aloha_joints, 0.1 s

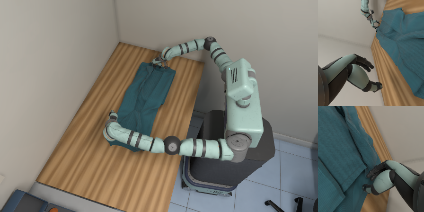R joints 63 84 -57 94 81 -75 59, 570 -452 856, -15 -22 -96, 98 -15 -12, 21, tips 13 22 104, 18 55 106, 3 57 105. L joints 95 30 -36 21 127 -82 -73, 756 124 982, 46 -19 -86, 2 98 -21, 44, tips 13 -11 105, 18 -67 105, 3 -68 106. Torso joints 177. Base. Camera 449 698 2061, 4 -55 -83, -99 -15 5
[1.654, 0.516, -0.636, 0.370, 2.213, -1.422, -1.282, 0.54, 0.013, -0.011, 0.105, 0.018, -0.067, 0.105, 0.003, -0.068, 0.106, 1.095, 1.459, -0.994, 1.647, 1.420, -1.307, 1.037, 0.26, 0.013, 0.022, 0.104, 0.018, 0.055, 0.106, 0.003, 0.057, 0.105, 0.177, 0.000, 0.000, 0.000]

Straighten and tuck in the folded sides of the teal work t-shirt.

[1.655, 0.515, -0.636, 0.368, 2.213, -1.423, -1.283, 0.54, 0.013, -0.011, 0.104, 0.018, -0.067, 0.105, 0.003, -0.068, 0.106, 1.097, 1.459, -0.993, 1.647, 1.423, -1.310, 1.036, 0.27, 0.013, 0.021, 0.104, 0.018, 0.057, 0.105, 0.004, 0.057, 0.105, 0.177, 0.000, 0.000, 0.001]
